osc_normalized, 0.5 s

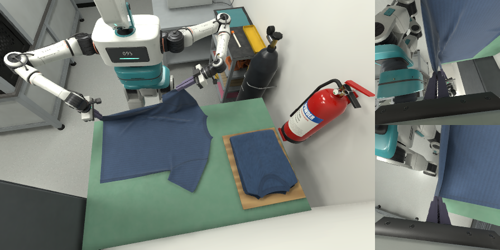R 324 -247 884, -24 -3 -97, 96 14 -25, 2. L 225 247 1011, 14 -85 -50, 99 14 3, 4. Base. Camera 901 298 1823, -47 -1 -88, 2 100 -2

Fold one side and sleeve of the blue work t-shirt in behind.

[-0.041, -0.017, 0.000, 0.001, -0.008, -0.010, 0.97, -0.007, -0.008, -0.001, 0.000, -0.001, -0.016, 0.92, 0.025, 0.000, 0.005]
